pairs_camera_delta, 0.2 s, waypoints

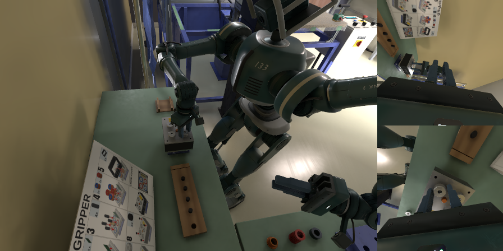R -16 26 796, -4 68 73, -65 54 -53, 34. L 219 139 466, -95 -25 18, 5 -69 -72, 13. Base. Camera 728, 4 -68 -73

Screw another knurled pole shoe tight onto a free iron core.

R: position x=+0 y=+0 z=+0 rotation rx=+0.8 ry=-19.3 rz=-21.0
